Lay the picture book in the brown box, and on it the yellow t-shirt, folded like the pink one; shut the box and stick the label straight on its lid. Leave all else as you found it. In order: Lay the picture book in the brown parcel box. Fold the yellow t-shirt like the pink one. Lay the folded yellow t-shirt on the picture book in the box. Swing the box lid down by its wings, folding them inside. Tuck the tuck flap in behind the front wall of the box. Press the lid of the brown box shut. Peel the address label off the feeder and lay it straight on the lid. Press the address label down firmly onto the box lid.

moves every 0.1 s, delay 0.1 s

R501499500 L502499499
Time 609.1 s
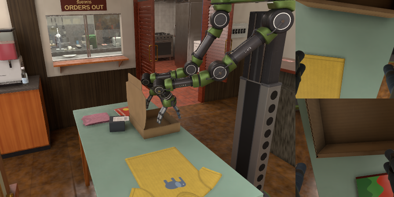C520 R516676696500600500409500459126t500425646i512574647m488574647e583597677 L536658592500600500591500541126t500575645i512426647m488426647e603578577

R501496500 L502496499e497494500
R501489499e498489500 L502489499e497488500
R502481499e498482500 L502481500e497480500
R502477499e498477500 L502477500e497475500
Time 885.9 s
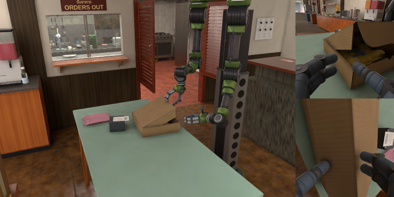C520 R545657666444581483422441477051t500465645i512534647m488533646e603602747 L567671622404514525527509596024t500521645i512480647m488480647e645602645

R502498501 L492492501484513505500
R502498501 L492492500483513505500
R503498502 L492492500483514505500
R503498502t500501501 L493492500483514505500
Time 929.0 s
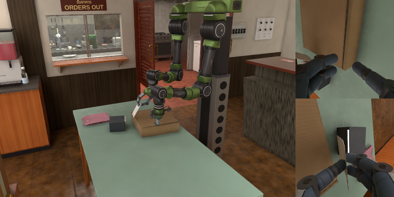C520 R490657654433573485429432484000t500495645i512508646m488508646e562622730 L513663600481576562522565427024t500521645i512480647m488480647e592620624

R534505505500497501500
R534506505499497501500
R534507505499496501500
R534507504499496501500
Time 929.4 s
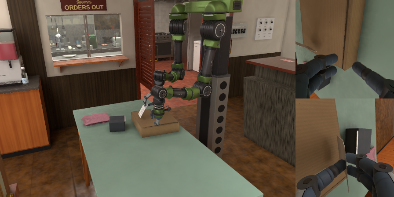C520 R502659656433572482430431482000t500495645i512508646m488508646e566622738 L513663600481576562522565427024t500521645i512480647m488480647e592620624

R532508504500497501500
R529507504500497501500
R523506503
R518505503500498501500
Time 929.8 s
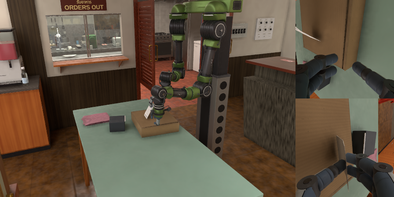C520 R512661657433571480432430479000t500495645i512508646m488508646e568621744 L513663600481576562522564427024t500521645i512480647m488480647e592620624

R511503502
R506502501
hold
hold
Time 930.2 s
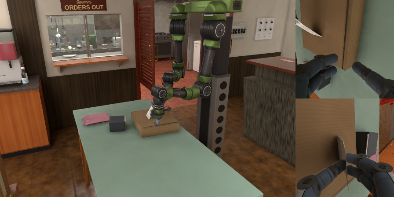C520 R515662657432571479433429479000t500495645i512508646m488508646e568621746 L513663600481576562522564427024t500521645i512480647m488480647e592620624

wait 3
R501499500
hold
hold
R499500500 L499499505499501500500t500495500i500505500m500505500
